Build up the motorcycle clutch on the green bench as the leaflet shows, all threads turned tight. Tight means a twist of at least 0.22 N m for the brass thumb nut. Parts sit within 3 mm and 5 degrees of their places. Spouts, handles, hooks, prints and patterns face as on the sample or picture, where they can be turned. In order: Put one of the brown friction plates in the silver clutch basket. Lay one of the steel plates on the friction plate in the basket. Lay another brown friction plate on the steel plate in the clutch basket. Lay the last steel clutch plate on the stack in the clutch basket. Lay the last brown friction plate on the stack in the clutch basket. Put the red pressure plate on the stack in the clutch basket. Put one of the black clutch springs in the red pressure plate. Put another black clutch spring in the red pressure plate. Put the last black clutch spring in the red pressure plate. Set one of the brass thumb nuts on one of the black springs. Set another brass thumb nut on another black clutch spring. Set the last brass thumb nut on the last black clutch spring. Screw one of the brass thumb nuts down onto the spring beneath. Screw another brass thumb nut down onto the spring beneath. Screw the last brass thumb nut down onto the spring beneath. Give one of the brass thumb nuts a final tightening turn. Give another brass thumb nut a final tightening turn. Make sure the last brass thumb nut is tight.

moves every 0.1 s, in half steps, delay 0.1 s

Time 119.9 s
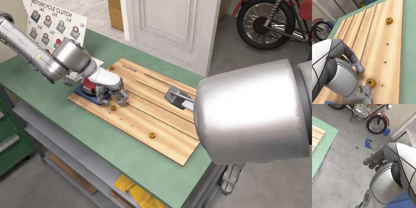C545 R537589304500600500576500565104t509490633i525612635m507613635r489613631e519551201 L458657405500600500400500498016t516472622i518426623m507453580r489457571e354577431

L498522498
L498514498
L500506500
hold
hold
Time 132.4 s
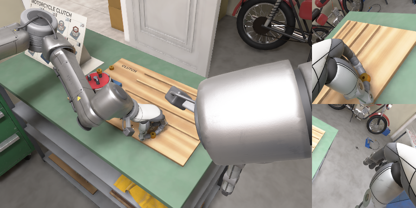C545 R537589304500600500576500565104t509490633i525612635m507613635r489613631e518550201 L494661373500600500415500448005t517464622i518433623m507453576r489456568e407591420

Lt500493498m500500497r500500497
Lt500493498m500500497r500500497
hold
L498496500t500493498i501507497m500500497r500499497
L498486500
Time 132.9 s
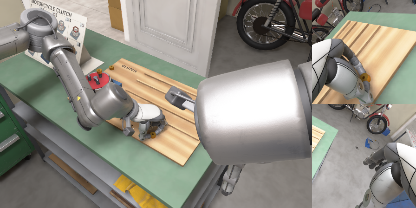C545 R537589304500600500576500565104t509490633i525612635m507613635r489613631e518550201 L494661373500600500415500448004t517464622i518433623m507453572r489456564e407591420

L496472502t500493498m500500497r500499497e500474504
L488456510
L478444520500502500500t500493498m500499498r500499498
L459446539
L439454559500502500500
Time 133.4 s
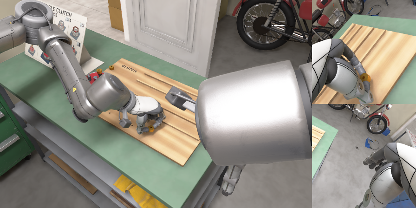C545 R537589304500600500576500565104t509490633i525612635m507613635r489613631e518551201 L491651377500600500414501449005t517464622i518434623m507453568r489455561e401582424

L423464577500504500500e393462538
L412470584e379456534
L410472586
L410472586500504502500
L414474582
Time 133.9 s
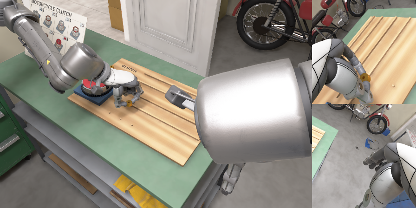C545 R537589304500600500576500565104t509490633i525612635m507613635r489613631e518550200 L469643398501600500413501451005t517464622i518434623m507452568r489454560e368572431

L418474578500502500500
L427476573500502500500e398462488
L433480565e416460482
L441484557500502500500e430472481
L447490549
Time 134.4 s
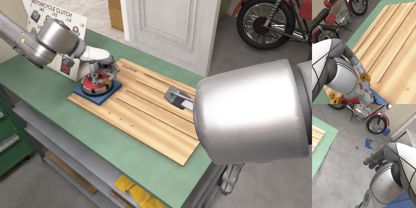C545 R536589304500600500576500565104t509490633i525612635m507613635r489613631e518551201 L450637418501600500412501453005t517464622i518434623m507452568r489454560e341562428

L457500541500502502500t500493498m500499499r500499500
L467510531t500493498
L482520518t500493498
L494522504t500493498
L498514498t500493498
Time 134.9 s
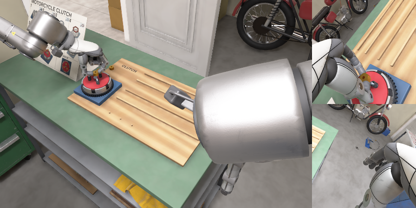C545 R536589304500600500576500565104t509490633i525612635m507613635r489613631e519551201 L441639427500600500411500454005t517464622i518434623m507451567r489453560e334562426

Lt500493498
L498498498t500493498
Lt500493498
Lt500493498
Lt500493498
L500498498t500493498
Lt500493498
L500498498t500493498
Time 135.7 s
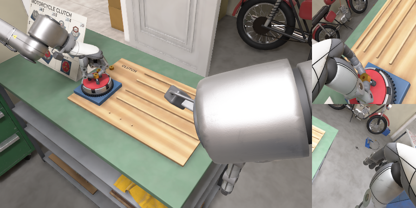C545 R536589304500600500576500565104t509490633i525612635m507613635r489613631e519551201 L441641426500600500411500454005t517464622i518434623m507451567r489453560e334563426

Lt500493498
Lt500493498
Lt500493498
L498500500t500493498
L498504500500500498500t500493498
L498506500t500493498
L498506500t500493498
L498506500t500493498
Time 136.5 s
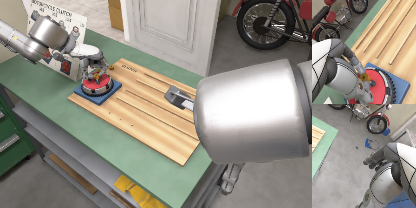C545 R536589304500600500576500565104t509490633i525612635m507613635r489613631e519551201 L441642426501600500411501454005t517464622i518434623m507451567r489453560e334564426

L498504498t500493498
L498504498t500493498
L498504498t500493498
L500504500t500493498
Lt500493498
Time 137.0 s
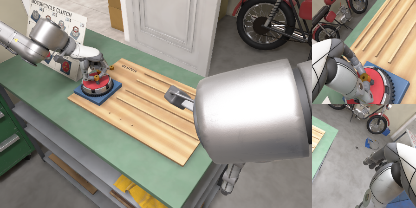C545 R536589304500600500576500565104t509490633i525612635m507613635r489613631e519551201 L441643426501600500411501454005t517464622i518434623m507451567r489453560e334565427

Lt500492498
Lt500492497i501506498
Lt500492497
Lt500496499i501503499
Lt500500501i500501500
Lt500501500i500499500
hold
Lt500501500i500499500
Lt500501500i500499500
Lt499505500i499495500m500500501
Lt499506500i499495500m500501506r500502505
L498498498r500503507
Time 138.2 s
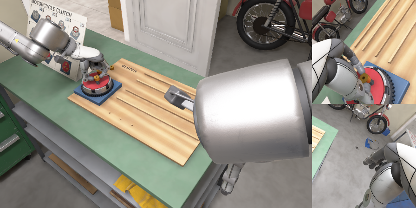C545 R536589304500600500576500565104t509490633i525612635m507613635r489613631e519551201 L441644427501600500411501454014t516470622i518429623m507452569r489454561e334565427

Lt500502500m500500506r500502508
L498490498m500500506r500501506
L498474500t500499500m500500506
L500464512500490500500t500501500i500499500m500501505r500500502
L503460530500472500500r500500501
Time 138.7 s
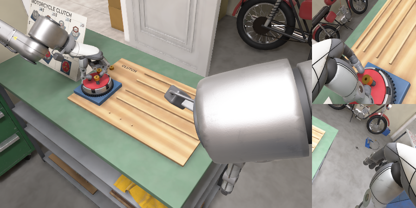C545 R536589304500600500576500565104t509490633i525612635m507613635r489613631e519551201 L441639427501600500412501452016t516472622i518427623m507453579r489456570e334563426

L507472552500456500500t500501500r500500501
L511492570500446500500e536504513
L510510580500442500500e550510515
L510516582502440500500
L510520580502440500500
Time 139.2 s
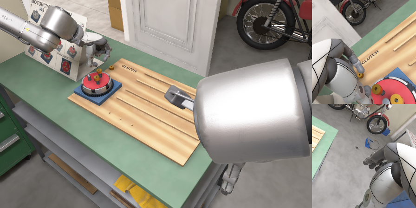C545 R537589304500600500576500565104t509490633i525612635m507613635r489613631e519550201 L444638446501600499445500416017t516473622i518426623m507453580r489456571e343564429

L511524576502440500500
L509528570502442502500
L507532562502448502500
L505536546502456500500e554528507
L501540528502466500500e546524505
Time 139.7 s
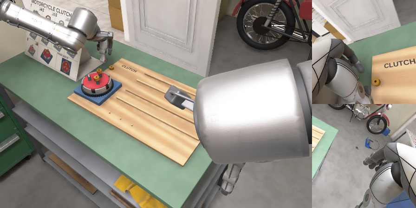C545 R537589304500600500576500565104t509490633i525612635m507613635r489613631e519550201 L447646464501600499492499400017t516473622i518426623m507453580r489456571e357571431

Re502504504 L500538512502478500500e536524505
L500534504e524520500
L498524500e512518500
hold
L498500498
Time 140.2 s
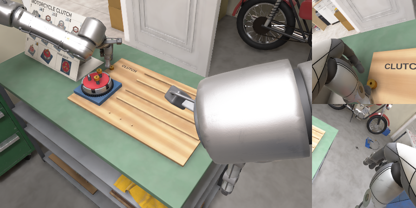C545 R537589304500600500576500565104t509490633i525612635m507613635r489613631e518551201 L447654466500600500502500400017t516473622i518426623m507453580r489456571e362575432

hold
hold
L498510500
L498522500
L498528498
L498526498
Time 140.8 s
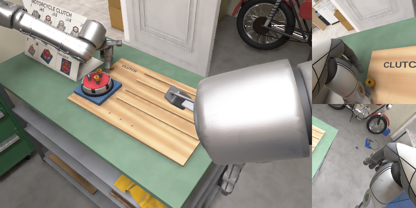C545 R537589304500600500576500565104t509490633i525612635m507613635r489613631e518551201 L447657466500600500502500400017t516473622i518426623m507453580r489456571e362577432

L498520500
L498514500
hold
hold
L500500498t500498500i500501500
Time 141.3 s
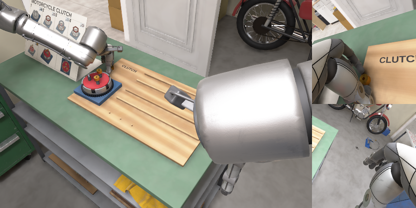C545 R536589304500600500576500565104t509490633i525612635m507613635r489613631e518551201 L447661466500600500502500400017t516473622i518426623m507453580r489456571e363579432

Lt501495500i501504500
hold
Lt501495500i501504500
Lt501495500i500504500
Lt501495500i500504500
Lt501495500i500504500
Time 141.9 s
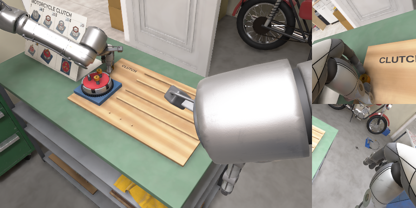C545 R537589304500600500576500565104t509490633i525612635m507613635r489613631e518551201 L447661466501600500502500400008t517466622i518430623m507453580r489456571e363579432

Lt500498500i500504500
Lt500498499i500502499
Lt500496498i501505498m500500498r500500498
Lt500493497i501508497m500500496r500500497
Lt500493497r500500497
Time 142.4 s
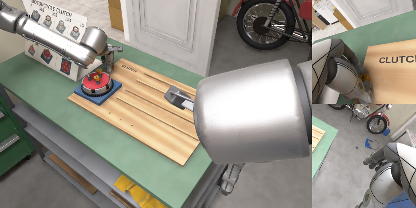C545 R537589304500600500576500565104t509490633i525612635m507613635r489613631e518551201 L447661466500600500502500400005t517463622i518432623m507453579r489456570e363579432

Lt500493498m500500497r500500497
Lt500493498m500500497r500500497
Lt500493498m500500497r500500497
Lt500493498m500500497r500500497
Lt500493498m500500497r500499497
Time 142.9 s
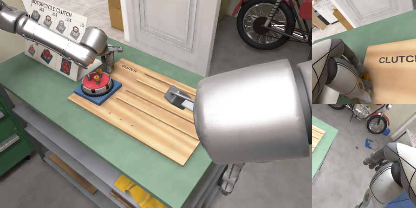C545 R536589304500600500576500565104t509490633i525612635m507613635r489613631e518551201 L447661466500600500502500400004t518463622i518432623m507453573r489456565e363579432

L498496500
L498486500t500494498m500500497r500499497
L498474498
L496458492
L492446484t500494498m500499498r500499499
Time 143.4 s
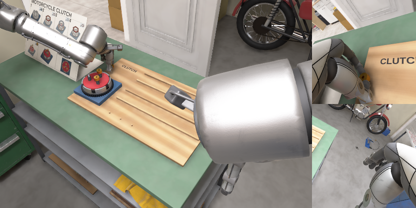C545 R537589304500600500576500565104t509490633i525612635m507613635r489613631e518551201 L447658465501600500502500400004t518463622i518432623m507453569r489455561e362577432

L483444464500502500500e484462498
L473444443500504502500t500494498r499498499e470464497
L469450427500506502500t500494498m500499500e470468495
L468456421t500494498
L467462423498504500500t500494498
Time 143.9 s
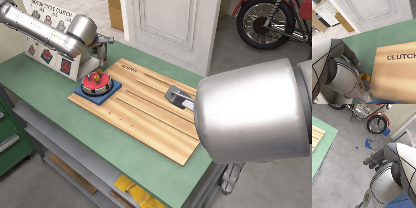C545 R536589304500600500576500565104t509490633i525612635m507613635r489613631e518551201 L441644452500600501498501400005t518463622i518432623m507452568r489453560e353568431

L469466429498504500500t500494498i501507497
L473474437t500494499
L477482444498502502500t500494499
L481494454t500494498
L485506464500502502500t500493498
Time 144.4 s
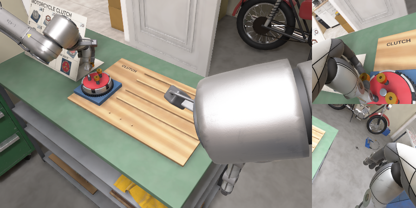C545 R536589304500600500576500565104t509490633i525612635m507613635r489613631e518551201 L434637435501600500496500400005t517463622i518433623m507451568r488453560e348565430

L490516480t500493497
L496520492t500493498
L498514500498500500500t500493498
L498504500t500493498
Lt500493498
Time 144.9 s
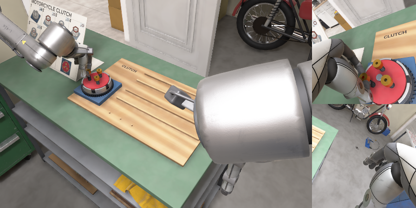C545 R537589304500600500576500565104t509490633i525612635m507613635r489613631e518551201 L433641432500600500495500400005t517463622i518432623m507451568r488453560e348567430

Lt500493498
Lt500493498
L498502498t500493498
L498504498t500493498
L496506498t500493498
L498506498t500493498e504498502
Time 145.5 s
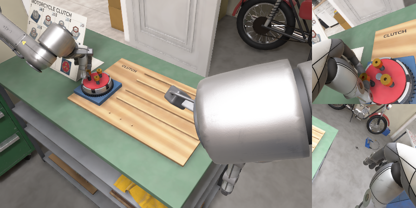C545 R537589304500600500576500565104t509490633i525612635m507613635r489613631e518551201 L433641431500600500495500400005t517463622i518432623m507451568r488453560e348567430

L498504498t500493498
L498504500t500493498
L498506500t500493498
L498504500t500493498
Lt500493497
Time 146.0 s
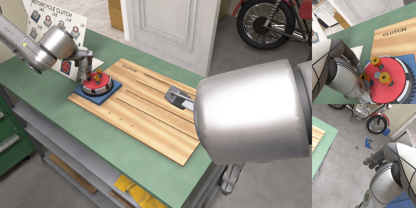C545 R537589304500600500576500565104t509490633i525612635m507613635r489613631e518550201 L432643431500600500495500400005t517463622i518433623m507451568r488453560e349567430

Lt500493497
Lt500493497
Lt500493498
Lt500494498i501505498
Lt500498500i500502500
Lt500501500i500499500
hold
L498500498i500499500
Lt500501500i500499500
Lt500503500i500497500
Lt499507500i499494500m500501503r500502503
Li499495500m500501506r500501505
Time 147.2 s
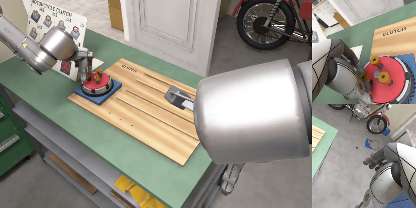C545 R537589304500600500576500565104t509490633i525612635m507613635r489613631e518550201 L432644431500600500495500400010t517466622i518430623m507451568r488453560e349568430

Lt499504500i499498500m500500506r501501506
L500496500t500501500i500501500m500500507r501501506
L500484500m499500506r500501505
L498472500m499501505r500502504
L498466498r500501503
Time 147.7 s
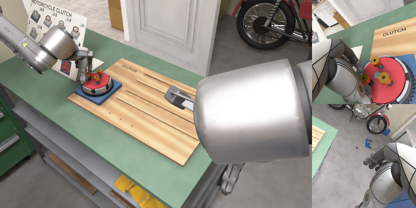C545 R537589304500600500576500565104t509490633i525612635m507613635r489613631e518550201 L433642432500600500495500400016t516471622i518427623m507452578r489455569e348566430

L498464498
L498468500m500500501
L498476500
L498486498
hold
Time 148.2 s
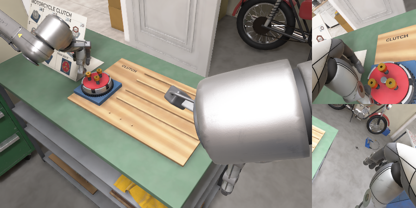C545 R537589304500600500576500565104t509490633i525612635m507613635r489613631e518550201 L432634431500600500495500400015t516471622i518427623m506453580r489456571e347563429

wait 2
Lt500501501i500499502
Lt498507506i498490508
Lt496520512i498476512
Lt494532510i499471509
Lt495530504i501476503
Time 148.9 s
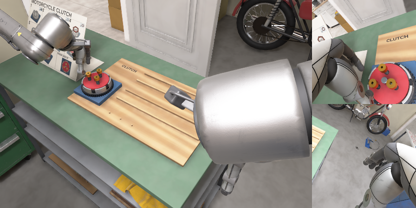C545 R537589304500600500576500565104t509490633i525612635m507613635r489613631e518550201 L432634431500600500495500400045t512489634i515404635m506453580r489456571e347563429

Li501484499
Lt499508499
Lt499504499
hold
Lt500501500
L500498500500492498500t501494501i500507501
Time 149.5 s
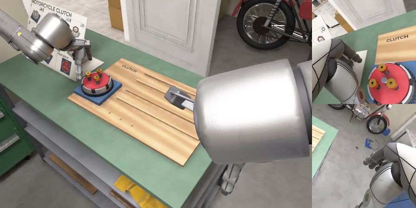C545 R537589304500600500576500565104t509490633i525612635m507613635r489613631e518550201 L432634431500600500495500400073t509510633i516388634m506453580r489456571e347563429

L500500500502478498500t501491501i500511501
L500502500502468500500t502488501i500513501
L500502500500464500500t502490500i500511500e542500505
L500502502500462500500t502490500i500510500
L500502500500464500500t502490500i500510500
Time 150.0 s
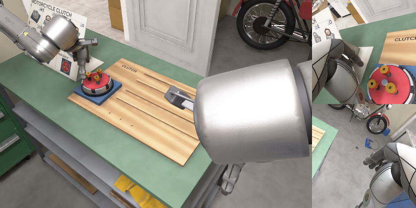C545 R537589304500600500576500565104t509490633i525612635m507613635r489613631e518550201 L433635432501600500520500402052t511496634i516404636m506453580r489456571e355563430

L500502500500472500500t502489500i500511500
Lt502490500i500511500
Lt502491500i500511500
Lt501492500i500511500
Lt501493500i500507500
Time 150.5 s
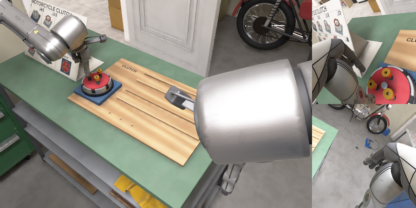C545 R537589304500600500576500565104t509490633i525612635m507613635r489613631e518550201 L433635432501600501535500406029t513482634i516420636m506453580r489456571e358564431

Lt501493500i500505500
Li500502500
Lt500497499i500508498m500500499
L498510498t500501500i500503500m501500500
L498522498t500497500
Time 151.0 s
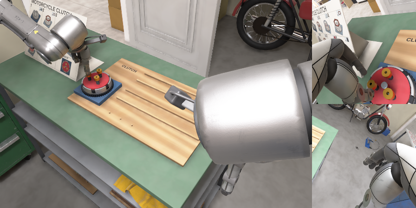C545 R537589304500600500576500565104t509490633i525612635m507613635r489613631e518550201 L433635432501600501535500406016t515473634i517429635m506453580r489456571e358565431

L498524500t500496500i500502500
L498520500t501487498i501511497m500500497r500500498
L498512498t500499500i499499500m499500500r500500501
L498504498t500501501i499496501r500500501
Lt499504501i499494501
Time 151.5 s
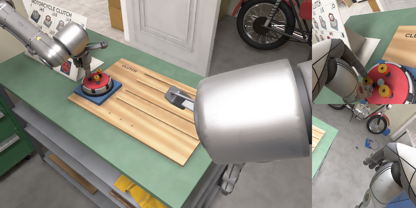C545 R537589304500600500576500565104t509490633i525612635m507613635r489613631e518550201 L433641432501600501535500406009t516468633i517432635m507453579r489456571e359567431

Lm500500501
Lt500498500i500501500
Lt501494500i500504500
L498498500500504500500
L498498502500540500500t501495500i501505500
L498498502498584502500t500501500i501505500e424488493
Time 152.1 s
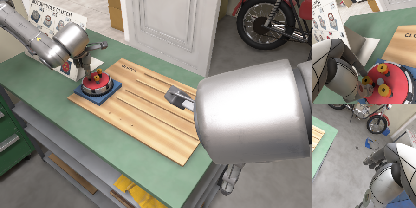C545 R537589304500600500576500565104t509490633i525612635m507613635r489613631e518550201 L433641432501600500530500405008t516466635i516432635m507453580r489456572e356567431

L496498502498606500500
L496498500500610498500i500503500
L496500500500612498500t501490498i500506498m500500499r500500499e403478470
L496500500500612498500t502482495i502513495m500500497r500500497
L496498500498610498500t502477493i503519493m500500496
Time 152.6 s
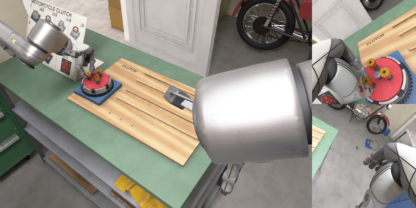C545 R536589304500600500576500565104t509490633i525612635m507613635r489613631e518551201 L433641432499600500438499421006t516466634i517435636m507453580r489456571e331562425

L496498500498608498500t502479493r500500497e462468479
L498498502498592498500t502480493i504520492m500500497r500500497
L498498502498574496500t502481493m500500497r500500497
L498498502500566498500t501481493m500500497r500500497
L498498502500564498500t501481494m500500497r500499497
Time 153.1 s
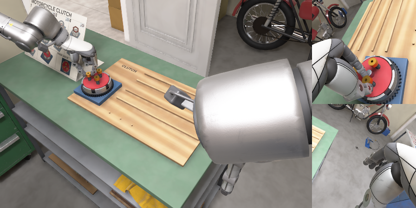C545 R537589304500600500576500565104t509490633i525612635m507613635r489613631e519551201 L433641432499600500400499494004t516464634i519435635m507453575r489456566e328554422

L498498502500564500500t501481494m500500497r500499497
L500496500500564500500t501482494m500500497r500499497e530522517
L500496498498566500500t501482494m500500497r500499497e532542521
L498498498498582502500t502481493m500500497
L498498498498596500500t501485495i501516494
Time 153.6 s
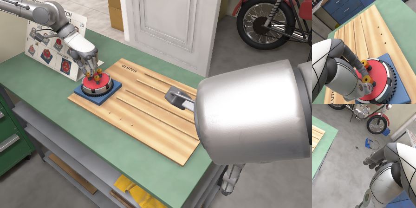C545 R536589304500600500576500565104t509490633i525612635m507613635r489613631e518551201 L433641432500600501415500553004t516463634i519434636m507453570r489455561e337560426

L500496498498576500500t500495498i500507498m500500501r500500501
L498496498498538500500t500501500i501500500
L498496500500478502500i501499500
L498498500500428502500t500501500
L496498500500410500500i500499500e442468479
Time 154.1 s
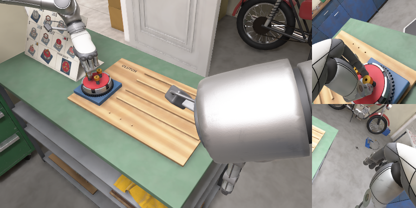C545 R537589304500600500576500566104t509490633i525612635m507613635r489613631e518551201 L433641432500600500433500574007t516465634i519432636m507453570r489454562e338562427

L496498500500412500500t500503500i500498500
L498498502502418500500t500503500i500497500
L500498500502426498500
L500498496500432496500
L498498494500432498500t500501500i499500500m500500505r500502504
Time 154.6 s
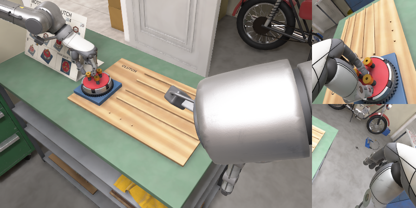C545 R537589304500600500576500565104t509490633i525612635m507613635r489613631e519550201 L433641433498600500400499508011t515468634i519429636m507453570r489454562e327557423

L498498496500426498500t500501500i498500500m500500507r500501506
L500498498502422498500m500500507r500501506
L500498498502414498500t500501500m500500502r500501505
L500498498502404498500i499500499m500500502r500501504
L500498498502398500500m500500502
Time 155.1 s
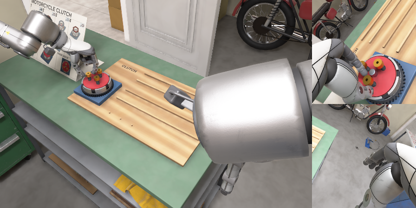C545 R536589304500600500576500565104t509490633i525612635m507613635r489613631e519550201 L433641432500600499421499439012t515469634i517429636m507453577r489457569e328564425

L500498498502396500500i499500500
L500500498502396502500m500500502e601526530
L498500498500396502500
L498498496500398504500
L498498496500398504500e604512512
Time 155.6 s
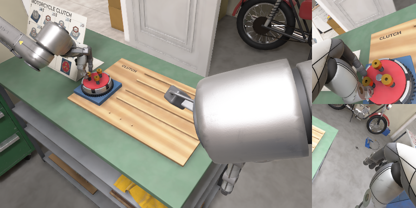C545 R537589304500600500576500565104t509490633i525612635m507613635r489613631e519551201 L433641432502600499505499400013t515470634i516428636m507453580r489457571e351571431

L500500496500398504500e604484504
L500498496500398504500i500502500e598450496
L498496496500424504500t500497500i500505500e574446491
L498494498500462504500t501496500i501506500e540462493
L496496498498486502500i501506500
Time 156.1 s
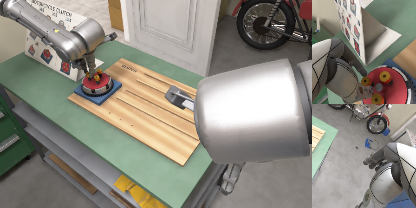C545 R537589304500600500576500565104t509490633i525612635m507613635r489613631e518550201 L433641432501600500576500435010t515468634i516431636m507453580r489457571e370562430

Lt501496500i501506500
L498500500t500501500i500503499
Lt501493498i501509497m500500499r500500499
Lt501485495i502516494m500500496r500500497
Lt502480493i503520492
